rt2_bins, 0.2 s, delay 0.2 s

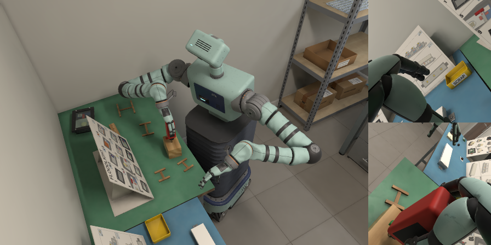R 354 -62 180, -3 1 -100, 50 87 -1, 58, tips 13 4 104, 18 75 105, 4 75 105. L 463 267 148, 43 -13 -89, -86 23 -45, 81, tips 13 10 103, 18 -89 104, 3 -89 105. Base. Camera 985 637 1165, -51 -48 -71, -66 75 -4

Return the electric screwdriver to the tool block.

0 128 127 153 128 128 128 71 128 128 128 128 128 128 128 128 128 128 128 128 128 128 128 0 128 128 128 128 128 128 128 128 128 128 128 128
